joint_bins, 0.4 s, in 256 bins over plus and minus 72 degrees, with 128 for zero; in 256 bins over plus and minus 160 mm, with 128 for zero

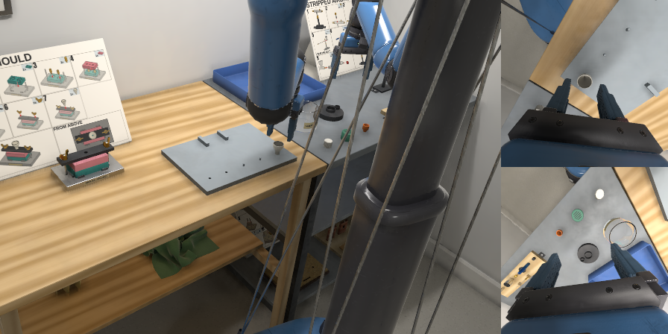R joints 15 12 99 0 -111 2, 486 -325 198, 0 0 -100, 30 96 0, 94. L joints -39 10 81 0 -91 -9, 403 -49 83, 0 0 -100, 75 66 0, 50. Torso joints 845. Base. Camera -693 681 844, 71 -42 -56, -45 -89 10

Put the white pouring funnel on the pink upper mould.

128 128 128 128 128 128 255 128 128 122 128 134 129 137 128 128 128 128
